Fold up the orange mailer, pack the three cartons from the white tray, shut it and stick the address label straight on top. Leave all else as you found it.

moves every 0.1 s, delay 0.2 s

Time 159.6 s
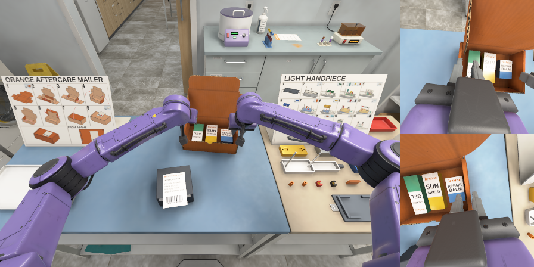C549 R542640369501592540600501497019e607584291 L489635377508581558599499486032e418605296 E500549

R526480514517486503500 L491529494483497503500
R523481523517485503495 L494534503
R521482530517485503500 L498536508
R520482533517485503500e513508484 L499532509499500500484e508511498
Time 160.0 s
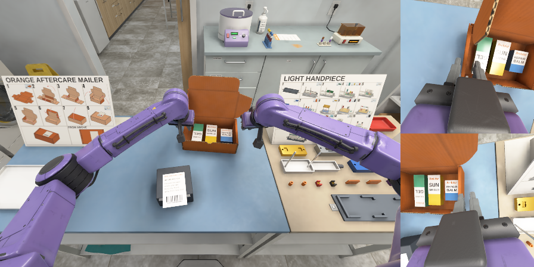C549 R549634370492584554599503510015e615585283 L485641374503592540600500491032e420604298 E500549

R520482534518486503500 L500521506
R520482534518486504491 L501512503500500500487
R520483533517486504500
R518484531516487503500
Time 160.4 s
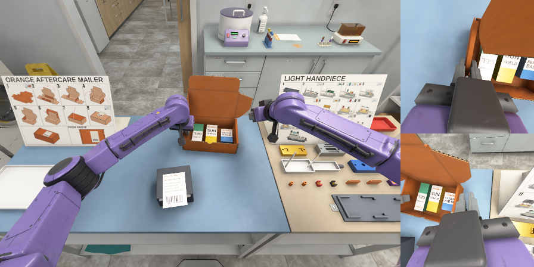C549 R556628380479572566596503527009e620586278 L484652376503593536600500491016e423607298 E500549

R513489523511491502500 L500505500
L500506500500500500494
hold
hold
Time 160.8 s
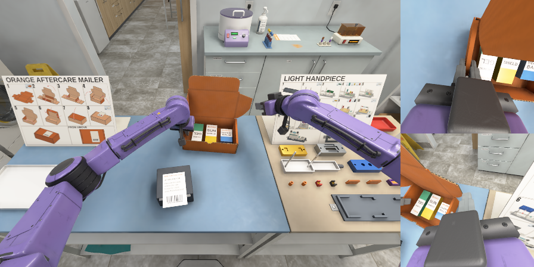C549 R562622390467559574591500541000e622588276 L485652377503593537600500491013e423607298 E500549

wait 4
R499501502
hold
hold
R500501501
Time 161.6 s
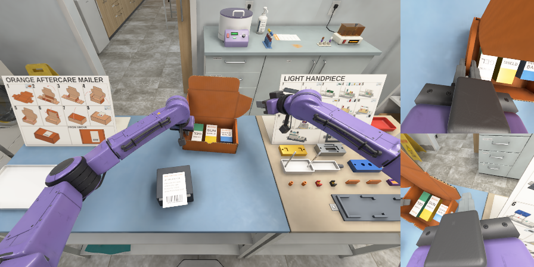C549 R562622391465557574591500542000e622588277 L485652377503593537600500491013e423607298 E500549

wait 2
R494508511
R488514518
R482514516500499500500
R480508506
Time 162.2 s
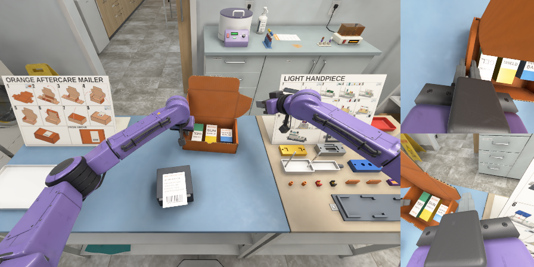C549 R562622391465557574591500542000e621588277 L484652377503593537600500491013e423607298 E500549

R483503495
R487500488
R489500485e505502494
R487500484e506504492
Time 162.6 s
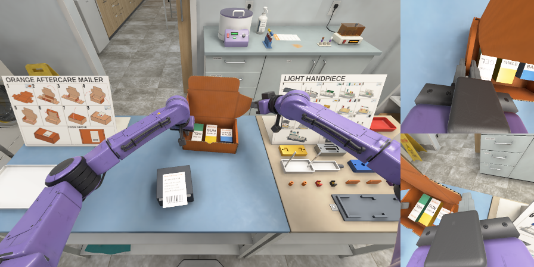C549 R557625394465557574590500543000e618589281 L485652377503593537600500492013e423607298 E500549

R485500484
R483500484
R482500486
R481500488
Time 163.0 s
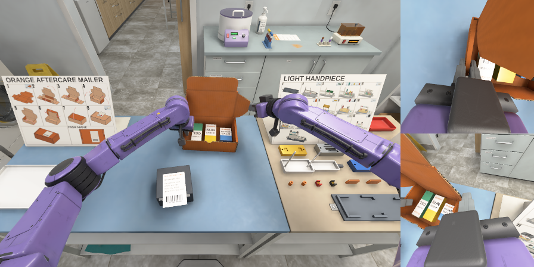C549 R554625389465557574590499543000e619590279 L484652377503593537600501492013e423607298 E500549

R481501491502498501500
R480501493503498502500
R478502495506501503500
R476501496507506504500
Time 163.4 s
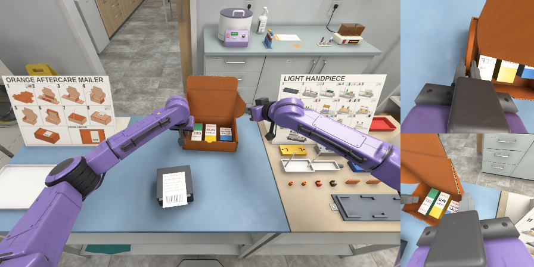C549 R549625385465557574590499543000e620590279 L484652377503593537600501492013e423607298 E500549

R473501499508511504500
R473500502508515504500
R473500507509518503500
R475500511510519503500
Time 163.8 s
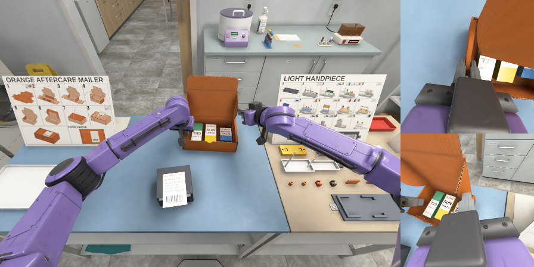C549 R542625383467551580592500539000e618593280 L484652377503593537600501491013e423607298 E500549

R478500514510519502500
R481500516510518502500e464527519
R485499520508517501500
R488499524506515501500
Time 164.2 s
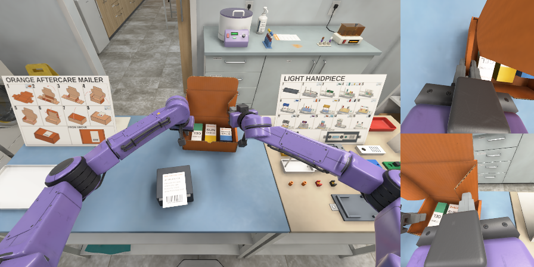C549 R534626386482541589598500520000e610601285 L484652377503593537600501492013e423607298 E500549

R492500526503514501500
R496501526502512500500
R498502524501509500500
R500503521
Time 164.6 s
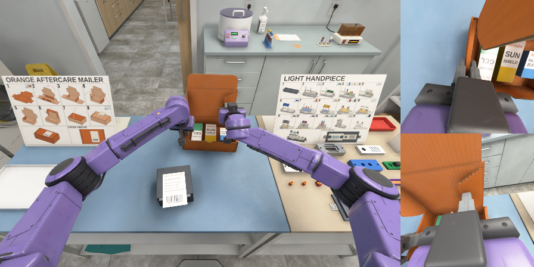C549 R530625392498535594600500502000e598607291 L484652377503593537600500492013e423607298 E500549

hold
R500502508
hold
hold
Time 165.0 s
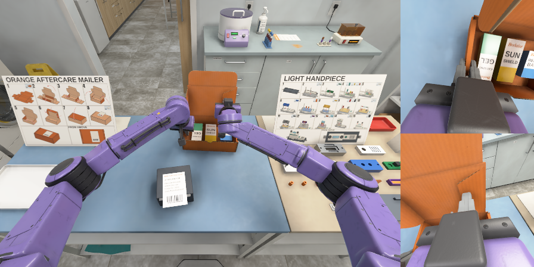C549 R529626399506534594600500494000e592607295 L484652377503593537600500492013e423607298 E500549

hold
R502500484496497500500
R503498467491494500500e526499487
R505498458487493500500
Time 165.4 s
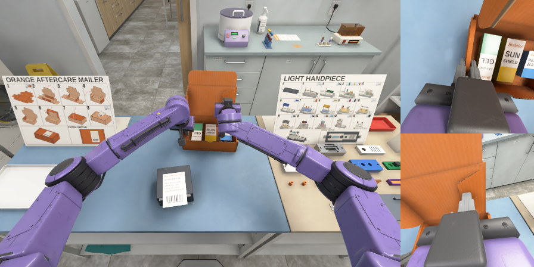C549 R529626399505534594600500494000e591607295 L484652377503593537600500492013e423607298 E500549

R506499459484493500500
R507500464481494500500
R508499467480494499510
R511494467482491494507
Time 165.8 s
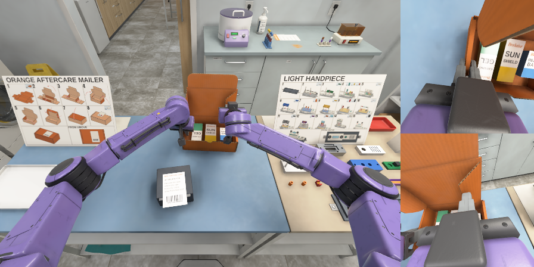C549 R531625387499546589600500501000e599606291 L484652377503593537600500491013e423607298 E500549

R514488466486487489510e524484488 L501506500
R516482465490484486500 L504506496
R516481465492482485504 L507506491500499500500
R514479468493481484500 L512506485
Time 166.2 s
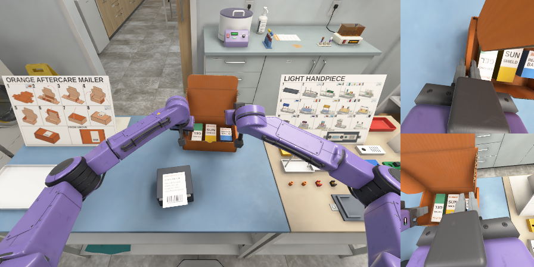C549 R534623376494562579599494512010e607601288 L485652377503593537600500491013e423607298 E500549

R511478472492480484504 L515506481500499500500
R503476481492480484500 L517506478500499500500e501507497
R494475491492480484505e495484509 L517506477e502508497
R485474503493481484500 L516506479500499500500
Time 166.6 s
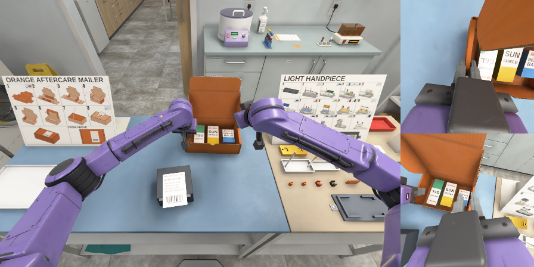C549 R539616365489569572592479534018e614595283 L488652372502593537600500493013e423608298 E500549

R479475510493482485500 L513506483
R483481510495487489500 L509506489
hold
hold
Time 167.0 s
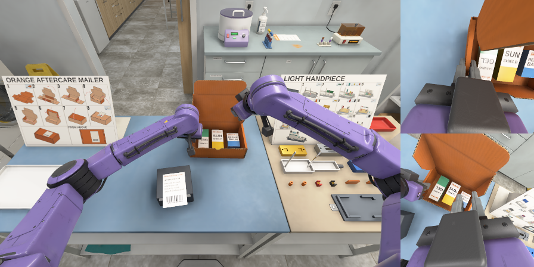C549 R534608366488576564578468554023e611590288 L492652366502593538600501494013e424609297 E500549

R500499501
hold
hold
R495496505499496497503 L501505499499500500510
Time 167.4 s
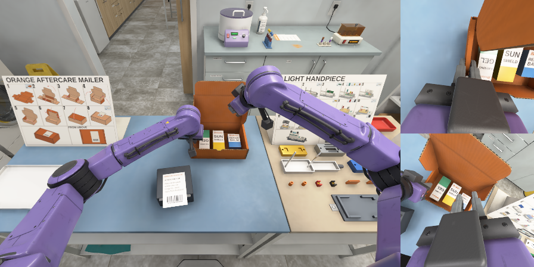C549 R533606366488578562574466557023e608587290 L493652366502593538600501494013e424609297 E500549

R490491508498493495505 L502503499499500500517
R487487510497490492500 L501496500
R484485510496490492500 L500487499
R484484509496489491500e476490515 L499472494e496491503
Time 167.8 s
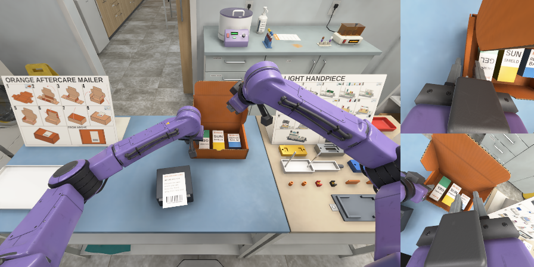C549 R531604368488579560571464561028e606586291 L493653365502593537600501494030e424609297 E500549

R484484509496489491505 L499461491500501499506e493488503
R485484510497489491500 L498465493501508499500e490491501
R485484510497490492500 L497478498501515500506e488495498
R485484510497490492500 L496491502501521500500e488500496
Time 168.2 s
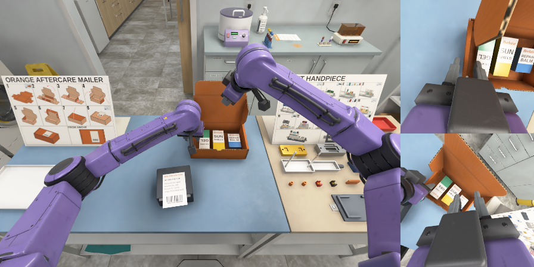C549 R526599371489583555559461571033e599583296 L493644363502593537600500494036e423607298 E500549

R485484511497490492505 L496497504500524500506e489503495
R485485511497489492500 L496499504500525499500e489504495
R485484511497489491500 L496499504500525499505e490504495
R485484510497489491500 L496499504501524499500e490503495
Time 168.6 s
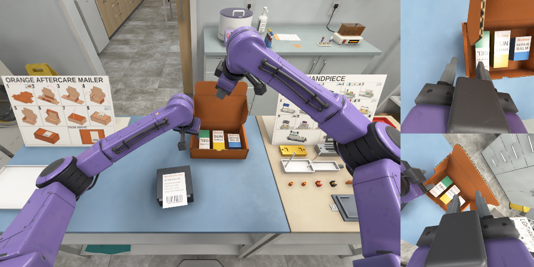C549 R520593375491586550545459579038e588577301 L492641364512593536595500468048e419606296 E500549

R485484510497489491505 L496499503501524499506e493503496
R486486510497490492500 L495499504501524500500e494502497
R487488512497490492500 L495499504501525500506e496502498
R490492514497490492500 L496499504500525500500e497502498
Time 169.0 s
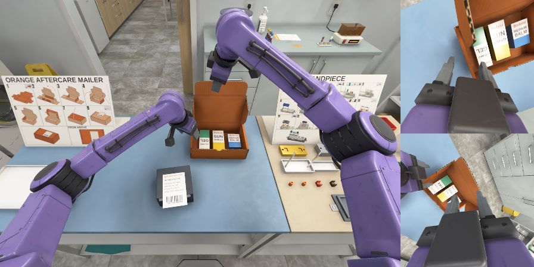C549 R516589378493589546530458586043e578573303 L491641365522592531582499443059e416607295 E500549

R493496516497489491505 L496499503500525499506e498502498
R496501518497489491500 L495499503500524499500e499501499
R499504520497489492500 L495499503501524499506
R500506521497490492500 L495499503501524499500
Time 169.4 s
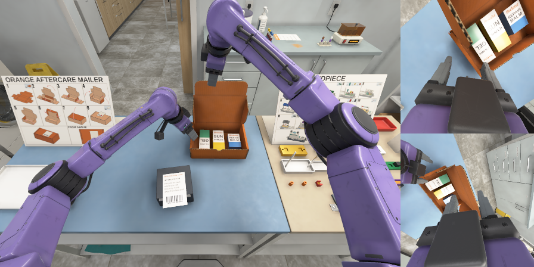C549 R513587382496591542518460590048e570570304 L489640366530592525566499425071e415608295 E500549

R501507519497491493500 L495499503501524500505
R501505513498494495500 L495498503501525500500e506499503
R501503507500497497503 L495499502501525500506e506496504
L495498502500525499500
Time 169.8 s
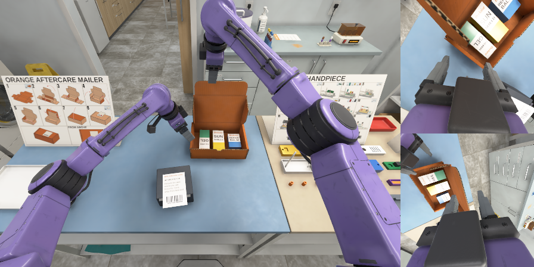C549 R513588389500593538504463593048e559567304 L488640367536592516543499410082e415607295 E500549

L495498502500524499506
L494499503500524499500
L496500502501523500500e508489507
L504506502501517500500e510492506
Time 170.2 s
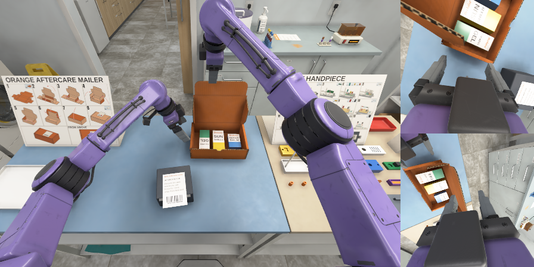C549 R513589390501593538502462593051e556566303 L486639368540591506516499401094e417606296 E500549

L512512501
L516516500
L513515500
L508514499
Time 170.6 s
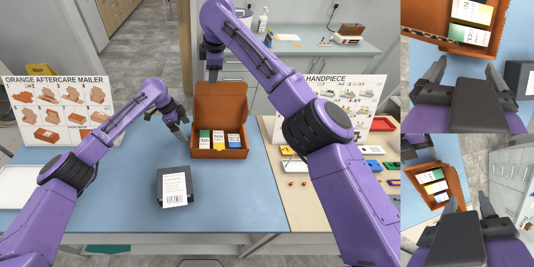C549 R513589390501593538502462593051e557566303 L488642368541591499498500400094e421603298 E500549

L503512499
L501511500
L500511500
L500511500
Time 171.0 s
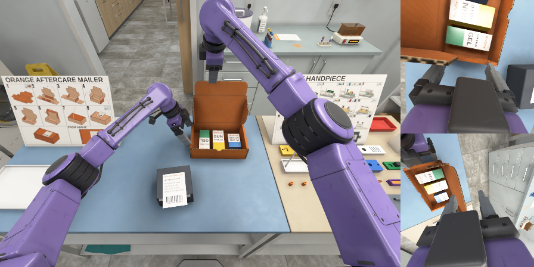C549 R513589390501593538502462593051e557566303 L490646368540591499498500400094e423605298 E500549

L500513500
L500514500
hold
hold
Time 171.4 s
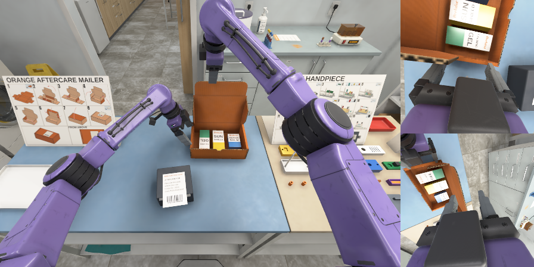C549 R513589390501592538502462592051e557567304 L490647369542591499498500400094e423605299 E500549

R500501503
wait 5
R500502504
hold
R501502504
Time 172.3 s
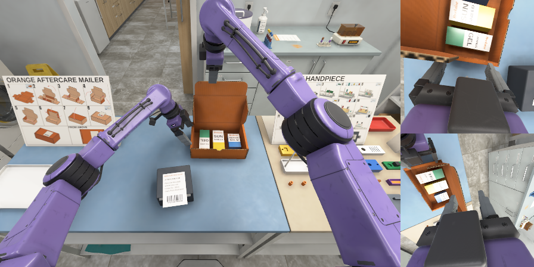C549 R513589390501592538502462592051e556566304 L490647369543590499498500400094e423605299 E500549

hold
hold
R500517499
R499532495
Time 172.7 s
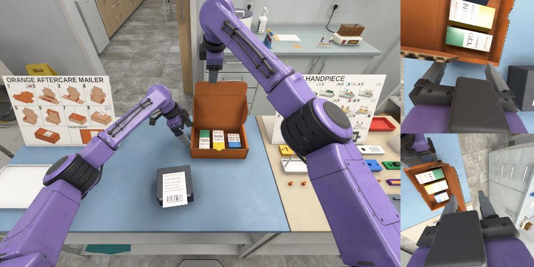C549 R513589391501592538502462592051e556566304 L490647369543590499498500400094e423605299 E500549

R500543492e527530506
R500541492499500500471
R500530493
R500519495499500500460
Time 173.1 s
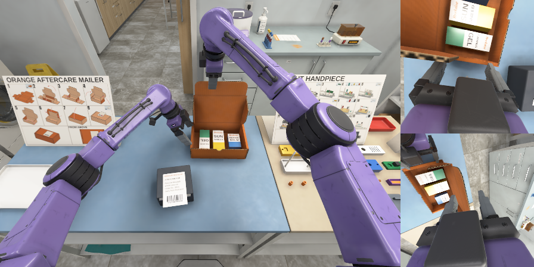C549 R513596389501592538502462592051e562571305 L490647369543590499498500400094e423605299 E500549

R500511497500500500477
R500513501500500500500
R500511503501500500500
R500511503502500500500
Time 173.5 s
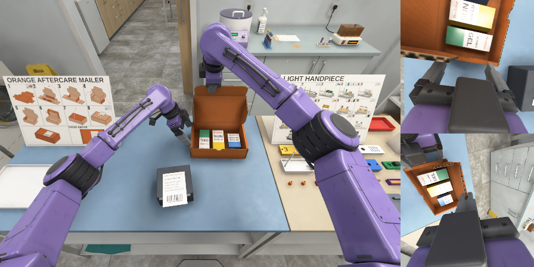C549 R513601386501592539502461592003e567576306 L490647370542591499499500400093e423605300 E500549

R500511503505500500500
R500511503509500500500
R500511503511500500500
R500511502512500500500
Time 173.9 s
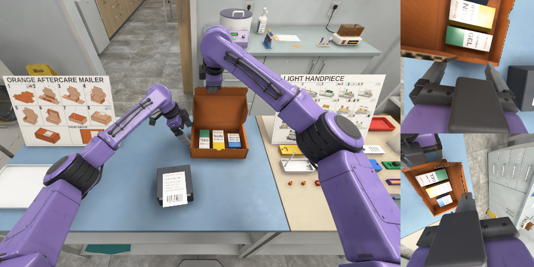C549 R513601386501590543502457590002e569577306 L490647370543591499499500400093e423605300 E500549

R500512502515500500500e523515497
R500512501519500500500e525517495 Le500505498
R500512501521500499500e525518494
R500512501522500499500e524517493
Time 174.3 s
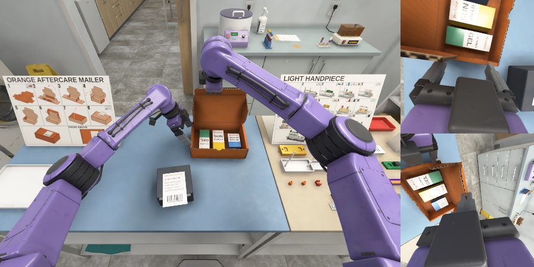C549 R513602385501583556502444583002e576579305 L490647369543591499498500400093e423605300 E500549

R500512503522500499500e519515494
R500512505522500499500e516516494
R500511507522500499500e514515494
R500511509523500499500e510515495
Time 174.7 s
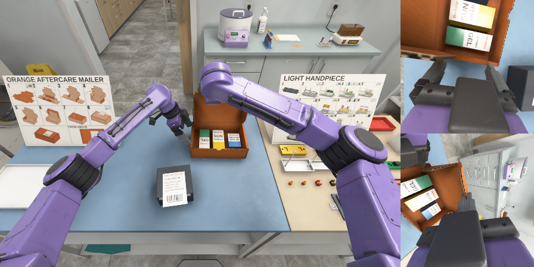C549 R513604384501565576501424565002e584585303 L490647369543591499498500400093e423605300 E500549

R500510509523500499500e508516495
R501510510523500499500
R501509510523500499500
R501509510524500499500e499509499
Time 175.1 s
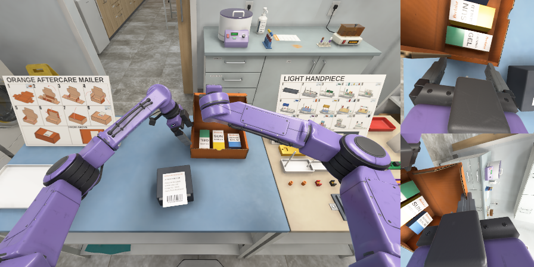C549 R513606385501542591501409542002e589590301 L490647369543591499498500400093e423605299 E500549

R500508510524500499500e497501501
R499508510524500500500e489480507
R499508510524501500500e477460512
R500508512524501499500e466452514
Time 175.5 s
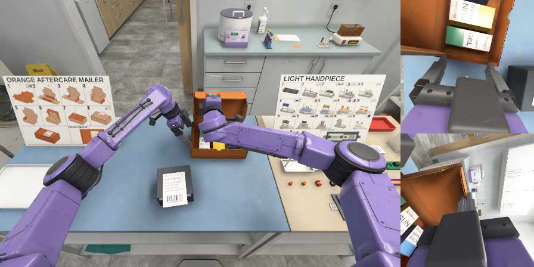C549 R513609387501516599500401516002e589593300 L490647369543590499498500400093e423605299 E500549

R501507513525501499500e457461512
R502506514525501499500e455476509
R502505514525501499500e454493507
R501503513524500499500e457505506
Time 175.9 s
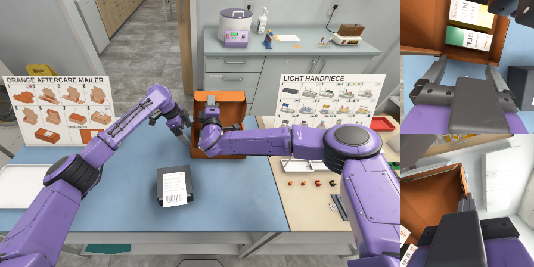C549 R513612389501489599500401489002e581582304 L490647369542591499499500400094e423606299 E500549

R500500510518500500500e470507502
hold
hold
hold
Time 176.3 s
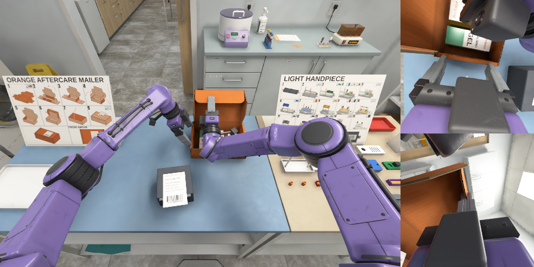C549 R513614391501465594500406465002e568581306 L490647369543590499499500400094e423605299 E500549

hold
R501490496496501500510e502480499
R501486488488501501518e504458497
R501489485480501501500e504445494
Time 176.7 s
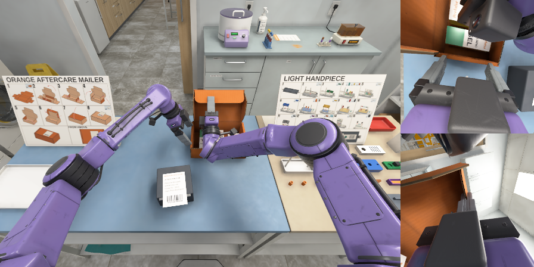C549 R513614391501463593500407463002e566581306 L490647369543590499499500400094e423605299 E500549

R501496488476501500525e501443490
R501501493475501500500
R501505495475500500524
R500509497474500501500
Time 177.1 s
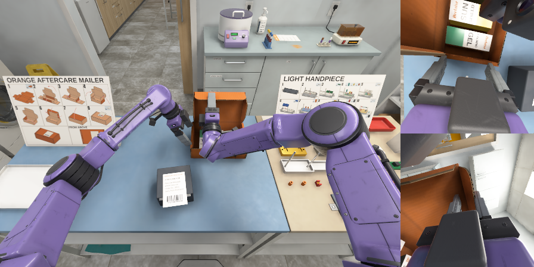C549 R513610387501482598500402482045e568563304 L490647369543590499499500400094e423606299 E500549

R500511499474500501523
R500514501474500500500
R500515502475500500500
R500512504475500500500
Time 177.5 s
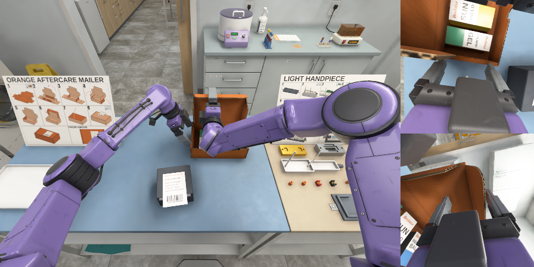C549 R513612385502507600500400507094e569555301 L490647369543590500499500400094e423605299 E500549

R500509506475500501500
R500506507474500501500
R500505507474500501500e503491495
R500505505475500501500
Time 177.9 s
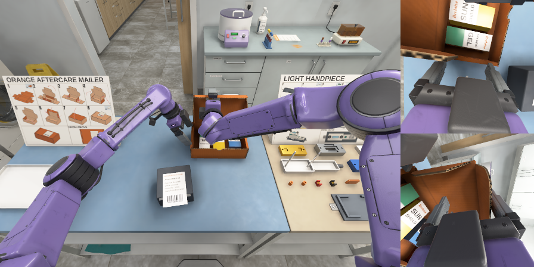C549 R513616386502534594500406534094e570549298 L490647369543590499499500400094e423605299 E500549

R500505503475500501500
R499506501475500501500
R499506498475499501500
R499506496475499501500
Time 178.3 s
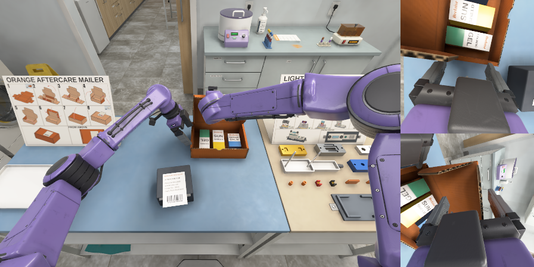C549 R513617387502559581501419559094e571546297 L490647369543590499499500400094e423605299 E500549

R500505493475499501500
R499503489476500501500
R499502484478499501500
R499499478482500500500e504504501
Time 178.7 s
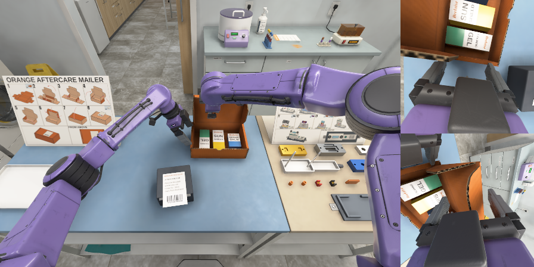C549 R513618385501581559502441581094e571549298 L490647369543590499499500400094e423605299 E500549

R500499473484500500500e506499499
R499498469484500500500e507497498
R499500466483500500500
R499502464482500500500
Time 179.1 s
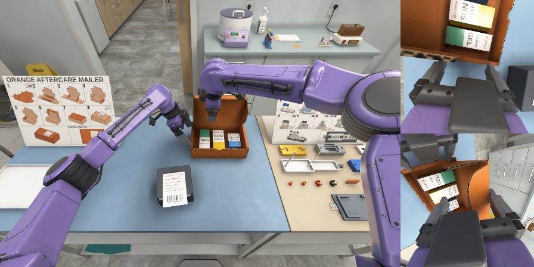C549 R513618378501590544502456590094e572550299 L490647369543590499499500400094e423605299 E500549

R500505464481500500500
R500508466480500500500
R500511468478500500500
R499513470478500501500
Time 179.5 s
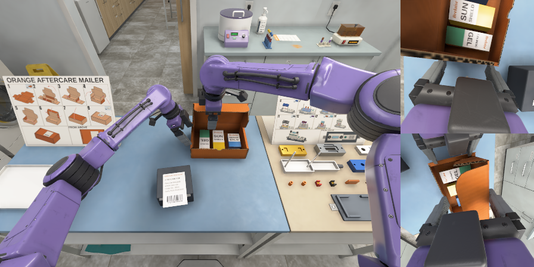C549 R513618366500597526502474597094e574549298 L490647369543590499498500400094e423606299 E500549

R499515473477500501500
R499516477478500501500e494517508
R500516481480500500500e493518508
R500512488486500500500
